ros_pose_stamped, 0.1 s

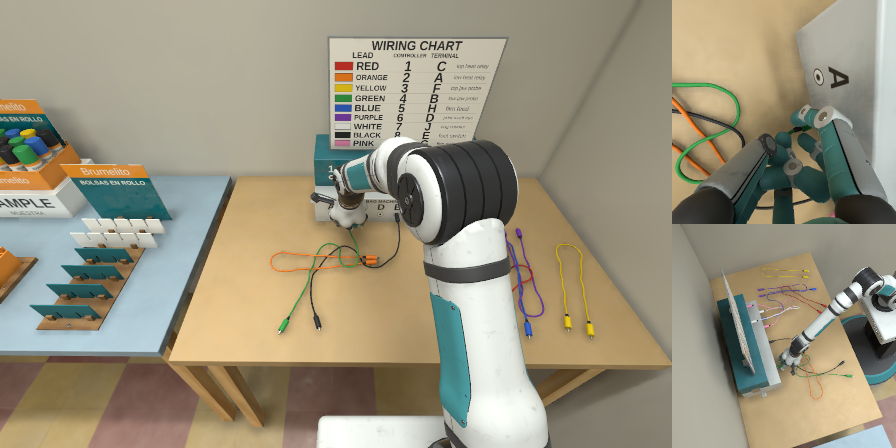R 688 152 881, 31 0 -95, 29 -95 9, 23, tips 0 24 107, 25 -8 147, 15 21 147, 4 -7 127, 23 9 81. Base. Head 0 45. Camera 23 188 1557, 71 0 -71, 0 -100 0
pose: {position: {x: 0.6878, y: 0.1518, z: 0.8809}, orientation: {x: 0.976, y: 0.153, z: 0.152, w: 0.025}}
gripper: {position: 0.0229}
thumb: {thumb_x: 0.0000, thumb_y: 0.0239, thumb_z: 0.1073}
index: {index_x: 0.0251, index_y: -0.0081, index_z: 0.1469}
middle: {middle_x: 0.0151, middle_y: 0.0211, middle_z: 0.1467}
ring: {ring_x: 0.0041, ring_y: -0.0075, ring_z: 0.1268}
little: {little_x: 0.0228, little_y: 0.0093, little_z: 0.0807}
base: {forward: 0.0000, left: 0.0000, turn_left: 0.000}
head: {pan: 0.001, tilt: 0.785}

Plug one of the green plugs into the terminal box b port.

pose: {position: {x: 0.6904, y: 0.1518, z: 0.8758}, orientation: {x: 0.975, y: 0.151, z: 0.162, w: 0.027}}
gripper: {position: 0.0322}
thumb: {thumb_x: 0.0000, thumb_y: 0.0281, thumb_z: 0.0996}
index: {index_x: 0.0253, index_y: -0.0080, index_z: 0.1469}
middle: {middle_x: 0.0157, middle_y: 0.0213, middle_z: 0.1472}
ring: {ring_x: 0.0111, ring_y: -0.0149, ring_z: 0.1150}
little: {little_x: 0.0200, little_y: 0.0070, little_z: 0.0925}
base: {forward: 0.0001, left: 0.0000, turn_left: 0.000}
